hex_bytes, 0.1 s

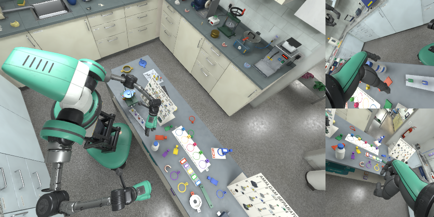R -9 892 -5, 0 100 0, 96 0 29, 15, tips 17 26 106, 17 68 108, 6 44 74, -10 40 66, -22 39 60. L 11 1044 375, 9 100 -3, 28 1 96, 96, tips 15 10 124, 24 -102 126, 7 -103 125, -10 -41 66, -21 -40 59. Base. Camera 1214, 9 88 46, 99 -10 0

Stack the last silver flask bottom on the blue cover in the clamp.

800800800800800800D648008008008008008008008008008008008008008008008008008008008008000048008008008008008008008008008008008008008008008E36FA803
